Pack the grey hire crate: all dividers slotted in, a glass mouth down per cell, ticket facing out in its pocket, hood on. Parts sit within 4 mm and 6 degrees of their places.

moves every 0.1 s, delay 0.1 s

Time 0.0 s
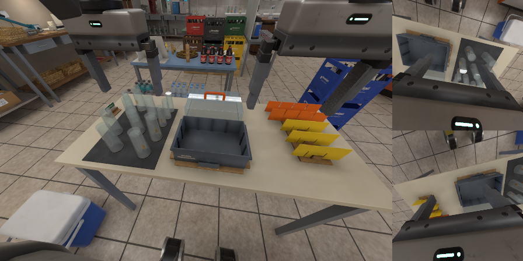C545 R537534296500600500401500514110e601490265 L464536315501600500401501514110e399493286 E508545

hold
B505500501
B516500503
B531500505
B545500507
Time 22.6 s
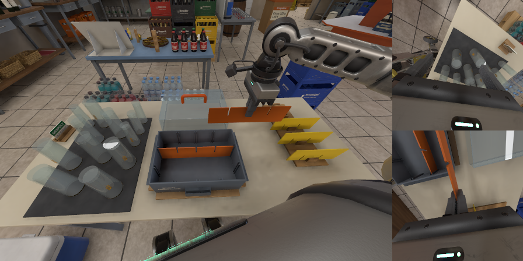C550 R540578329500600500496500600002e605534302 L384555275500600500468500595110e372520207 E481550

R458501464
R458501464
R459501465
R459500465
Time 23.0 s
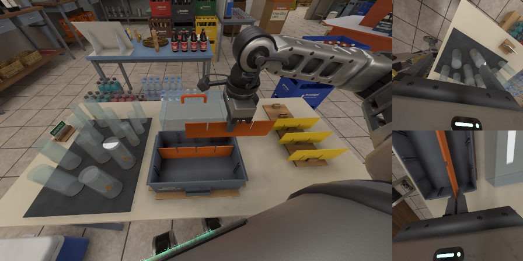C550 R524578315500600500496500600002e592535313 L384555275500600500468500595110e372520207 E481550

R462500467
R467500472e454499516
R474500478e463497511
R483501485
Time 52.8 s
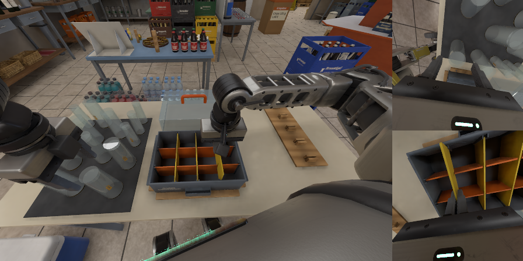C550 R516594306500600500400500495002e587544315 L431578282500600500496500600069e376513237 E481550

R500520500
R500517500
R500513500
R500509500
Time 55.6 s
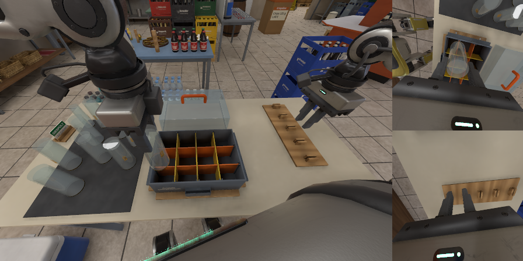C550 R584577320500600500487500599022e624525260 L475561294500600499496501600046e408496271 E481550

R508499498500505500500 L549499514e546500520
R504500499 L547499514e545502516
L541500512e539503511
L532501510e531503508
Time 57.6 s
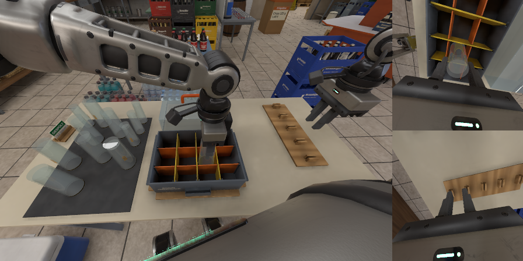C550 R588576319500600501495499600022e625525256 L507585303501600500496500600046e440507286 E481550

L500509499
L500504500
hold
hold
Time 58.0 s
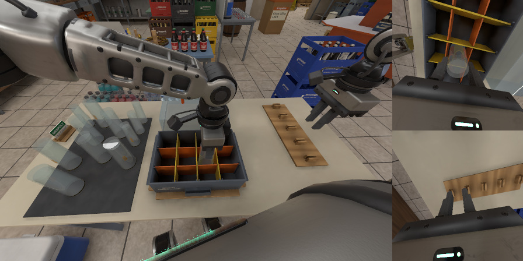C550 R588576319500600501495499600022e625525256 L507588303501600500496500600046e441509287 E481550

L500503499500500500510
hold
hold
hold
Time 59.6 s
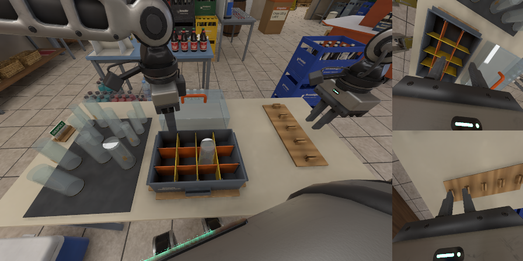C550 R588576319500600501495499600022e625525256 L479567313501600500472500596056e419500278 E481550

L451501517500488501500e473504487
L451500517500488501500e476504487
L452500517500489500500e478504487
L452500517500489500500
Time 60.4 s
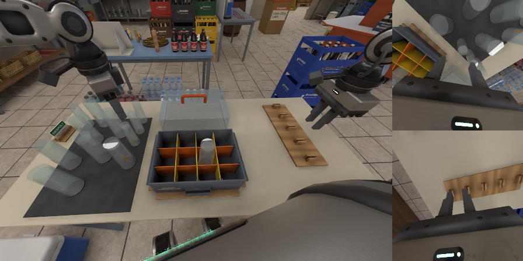C550 R588576319500600501495499600022e625525256 L438572327500600500441500581056e398505268 E481550

L494526502500499501500e500508503
L499519501e502504503
L501511501
L501506500
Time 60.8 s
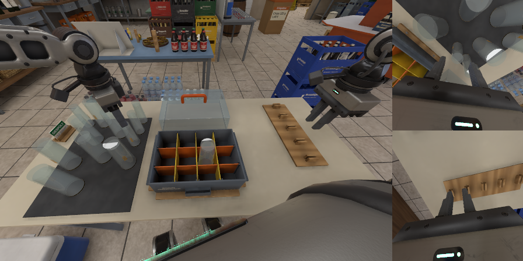C550 R588576319500600500495500600022e625525256 L435581328500600500439500580056e397510269 E481550

L500502500
hold
hold
L500507500
L500515499
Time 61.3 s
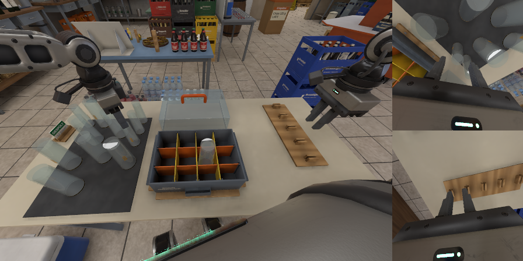C550 R588576319500600501495499600022e625525256 L435582328500600500439500580056e397511269 E481550

L500521499501500499500
L500522499
L500518500
L500511500
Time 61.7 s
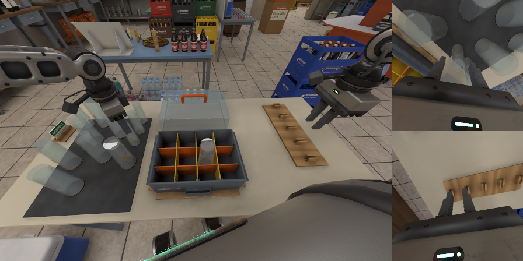C550 R588576319500600501495499600022e625525256 L435591327501600500439500580056e396515270 E481550

L500505500
hold
hold
L500500500500500500466
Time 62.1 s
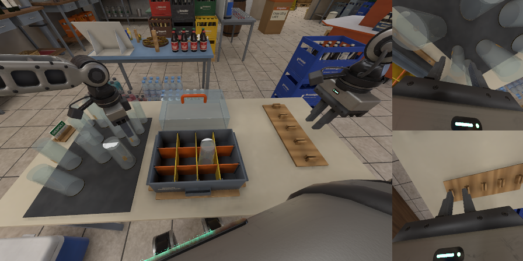C550 R588576319500600501495499600022e625525256 L435594327501600501439500580056e396517270 E481550

hold
hold
hold
L500498500
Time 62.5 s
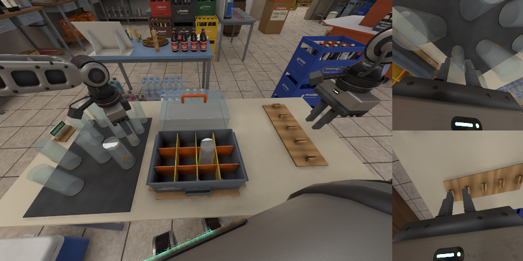C550 R588576319500600501495499600022e625525256 L435594327500600501439500580033e396517270 E481550

L500490500
L502479499
L512468493500499500500e503480497
L523460488500497500500e506474497
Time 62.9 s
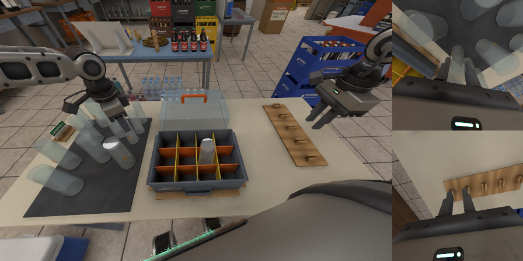C550 R588576319500600500495499600022e625525256 L436588327501600501439500579033e396515270 E481550

L530459484500497500500e508476498
L534463481499497500500e511477499
L537467480499496500500
L540471479500496500500
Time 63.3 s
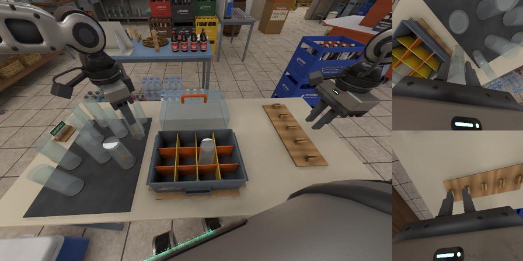C550 R588576319500600500495500600022e625525256 L450570319500600500435500576033e400504268 E481550

L542477477500496500500
L544482477500495500500
L545484476500495500500e526481506
L545484476500495500500e528481505
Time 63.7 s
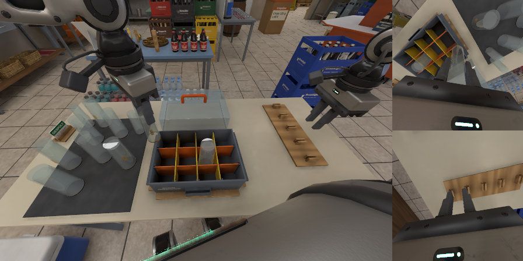C550 R588576319500600500495499600022e625525256 L469561309500600501430499571033e408496270 E481550

L545485476500496499500e530484505
L546486475499496499500e532485504
L546487475499495500500e535485503
L546491476500495500500
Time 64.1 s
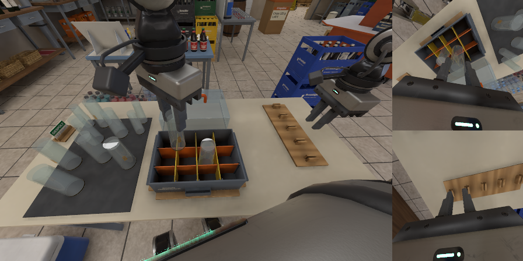C550 R588576319500600500495500600022e625525256 L489554299500600500425500566033e421488272 E481550

L543503477500496499500
L538515480500496499500
L524526487
L510531495e514507507
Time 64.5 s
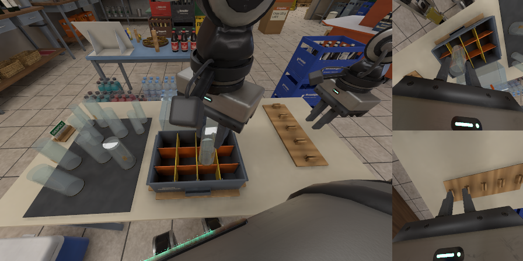C550 R588576319500600501495499600022e625525256 L505556290500600500421500562033e437485274 E481550

L502526499
L500517499
L500510500
L500505501
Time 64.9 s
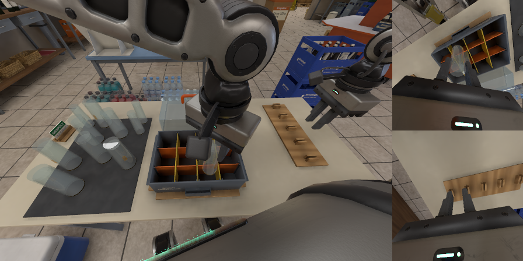C550 R588576319500600501495499600022e625525256 L508568288500600500421500561033e441488277 E481550

hold
hold
hold
L499508500
L499517500
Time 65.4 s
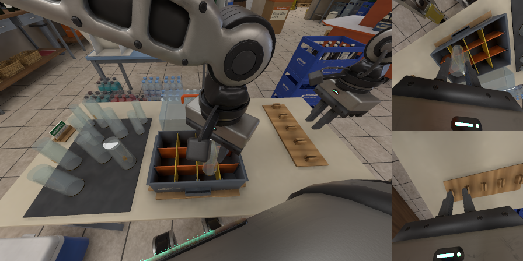C550 R588576319500600501495499600022e625525256 L508568289500600500421500561033e441488278 E481550

L499523499
L499526500
L500531500e509510506
L501534500
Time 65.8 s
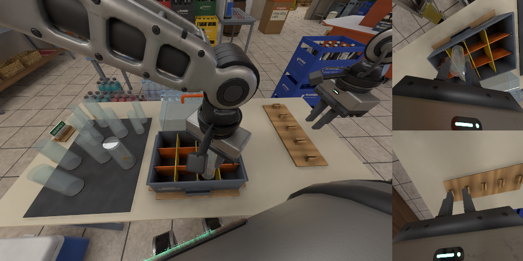C550 R588576319500600501495499600022e625525256 L508578289500600500421500561033e443493280 E481550

L501530500
L500524500
L500517500
L500510500
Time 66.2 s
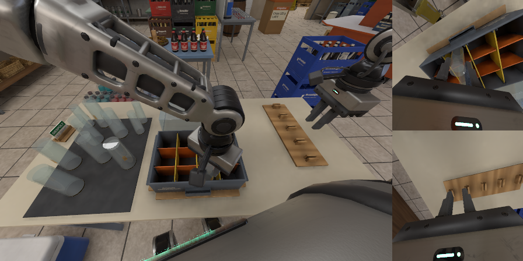C550 R588576319500600501495499600022e625525256 L508591288500600500421500561033e447498283 E481550

L500504500
hold
L500503500500499500500
hold
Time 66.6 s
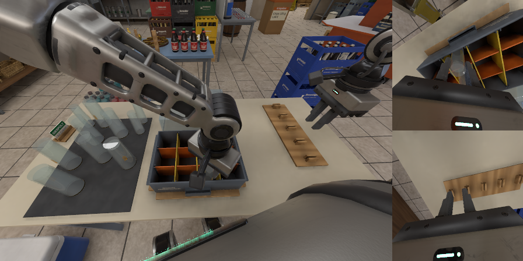C550 R588576319500600501495499600022e625525256 L508593289500600500421500561033e448499284 E481550

hold
L500503500500500500510
hold
L500500500
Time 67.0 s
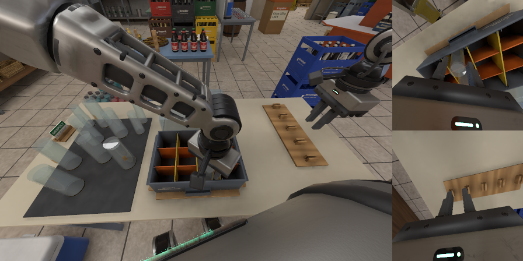C550 R588576319500600500495500600022e625525256 L508594288500600500421500561043e448499284 E481550

L500490500
L499479500
L497465502e488481491
L492457505500500500526e482478488
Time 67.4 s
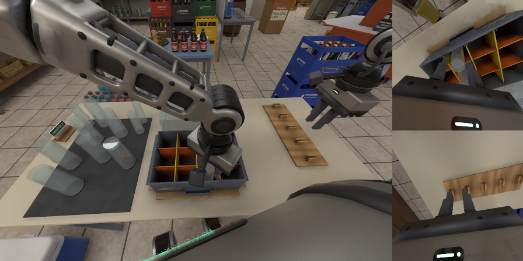C550 R588576319500600501495499600022e625525256 L508588289500600500421500561043e446497283 E481550

L477469512
L462487521
L455497525
L454500526
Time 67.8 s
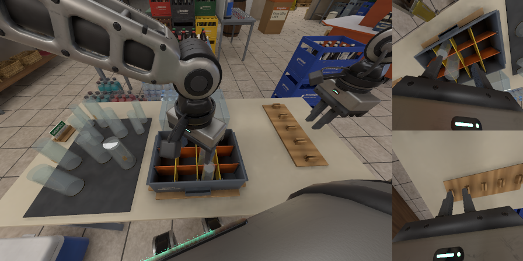C550 R588576319500600500495499600022e625525256 L496577295501600500421500561069e434492279 E481550

L455500526e466505492
L455500526e469504490
L454500526e470506490
L454500526e472509491
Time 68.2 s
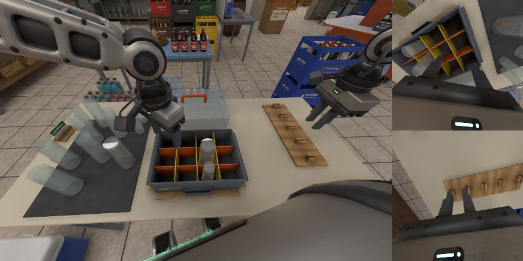C550 R588576319500600501495499600022e625525256 L476576307501600500421501561069e418494275 E481550

L454500526e475509491
L454501526e479509491
L455500526
L454500526
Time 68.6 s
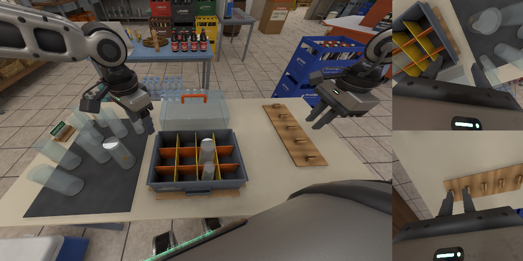C550 R588576319500600501495499600022e625525256 L455577318501600500421501561069e407498271 E481550

L454500526
L455500526
L456500526e495509501
L457500525e498507502
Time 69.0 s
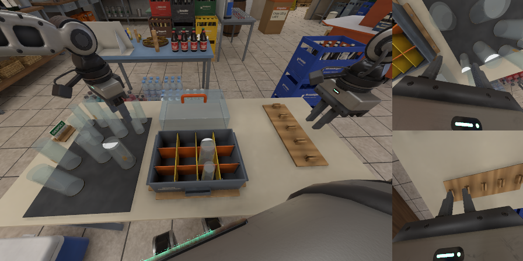C550 R588576319500600501495499600022e625525256 L435577330501600500421501561069e400504269 E481550

L462500521
L469501517
L479500512
L488501508500500501500
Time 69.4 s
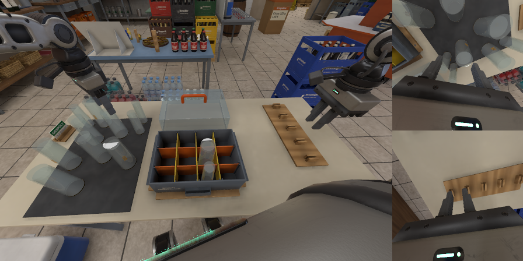C550 R588576319500600501495499600022e625525256 L419577338501600500421501561069e399508270 E481550

L494501504
L498502501
hold
L500501500
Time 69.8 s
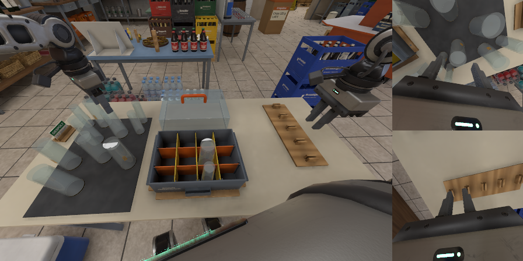C550 R588576319500600501495499600022e625525256 L417577340500600500421500561069e400510271 E481550

hold
hold
L500507500
L500514500
L500520500
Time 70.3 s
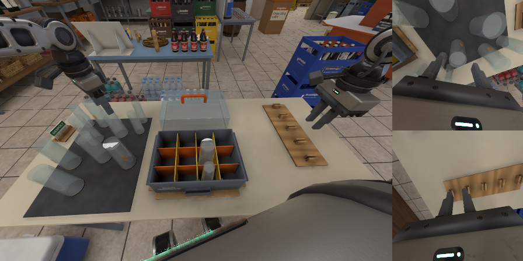C550 R588576319500600501495499600022e625525256 L417580340500600500421500561069e400510271 E481550

L500522500
L499518499
L499510500
L500504500
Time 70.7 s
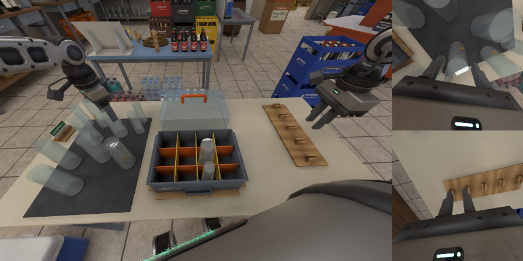C550 R588576319500600501495499600022e625525256 L416588340500600500421500561069e399515272 E481550

hold
L501500500500501500466
hold
L500500500
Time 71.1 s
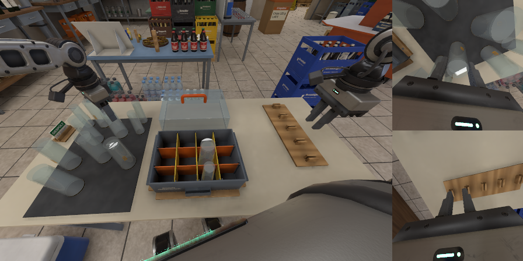C550 R588576319500600501495499600022e625525256 L417588340500600500421500561048e399515272 E481550

hold
L500498500
L500490500e501492498
L500477500e501487497
L500461500e501481494
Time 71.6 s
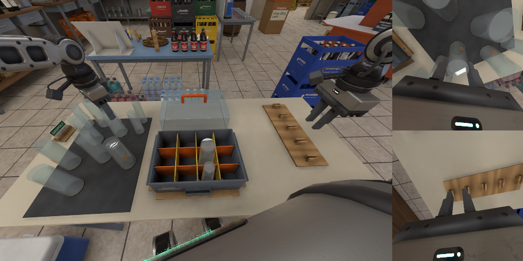C550 R588576319500600500495500600022e625525256 L417585340500600500421500561044e399514272 E481550

L500450500e503477494
L501445500e505477495
L505447499e507478496
L519456496e509480497
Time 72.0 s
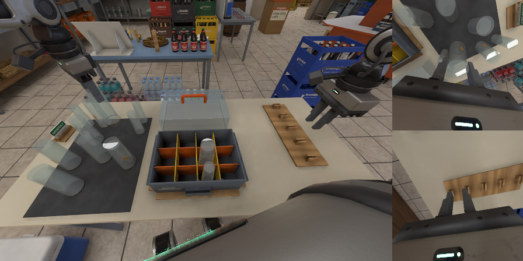C550 R588576319500600501495499600022e625525256 L417564340500600500421500561044e400505270 E481550

L535468492e511481498
L546483490e513485501
L551494489e514489503
L553501489e516491505
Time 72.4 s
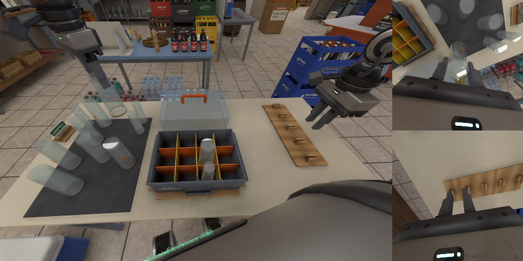C550 R588576319500600500495500600022e625525256 L433552336500600500421500561044e405497269 E481550

L553502488e518492507
L553504488e520494508
L553506489e523495509
L553506489e526496510
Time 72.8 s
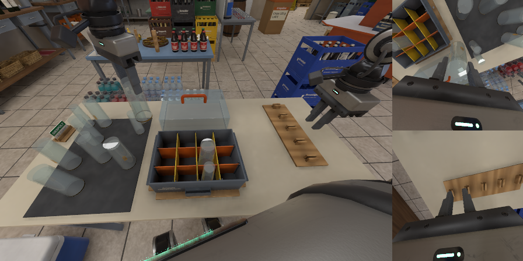C550 R588576319500600501495499600022e625525256 L454554332500600500421500561044e413493272 E481550

L552507488e528497510
L552507488e530499510
L553507489e533500510
L553507489e535501509
